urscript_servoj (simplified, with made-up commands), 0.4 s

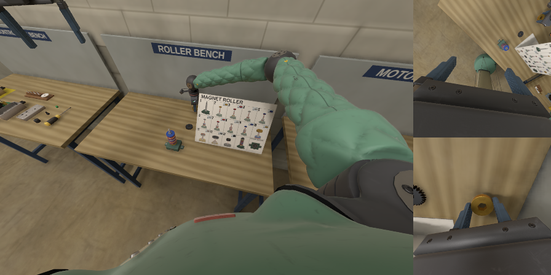R joints 84 28 -112 72 -88 64 -34, 924 -186 38, 0 0 -100, 98 -22 0, 47. L joints 121 51 -98 110 -67 98 -121, 686 237 590, 0 0 -100, 0 -100 0, 110. Torso joints 844. Base. Head -18 53. Camera 139 -21 735, 57 -19 -80, -31 -95 0
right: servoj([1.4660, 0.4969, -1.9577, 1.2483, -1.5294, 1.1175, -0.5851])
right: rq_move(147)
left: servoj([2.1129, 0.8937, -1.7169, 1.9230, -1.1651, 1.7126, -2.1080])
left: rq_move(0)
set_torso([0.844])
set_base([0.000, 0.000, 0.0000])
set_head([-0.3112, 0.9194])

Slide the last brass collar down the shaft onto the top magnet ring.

right: servoj([1.5424, 0.5378, -1.9591, 1.4710, -1.5632, 1.1591, -0.4395])
right: rq_move(170)
left: servoj([2.1117, 0.8935, -1.7176, 1.9226, -1.1661, 1.7116, -2.1086])
set_base([0.000, 0.000, 0.0001])
